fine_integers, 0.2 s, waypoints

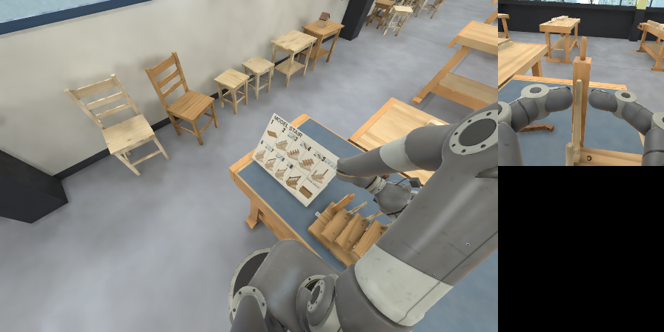R 444 -161 341, -6 -100 -5, -100 6 0, 15, tips 0 -20 158, 30 125 157, 0 18 160, -30 125 157. Base. Camera -6 200 866, 42 33 -84, 62 -78 0
44369,-16115,34147,11978,-12750,11483,1523,0,-2050,15784,3034,12465,15709,0,1803,15971,-3034,12509,15658,0,0,0

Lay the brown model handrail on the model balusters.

44452,-15009,34949,11949,-12759,11489,1516,0,-2030,15786,3034,12421,15743,0,1763,15962,-3034,12532,15656,24,0,5
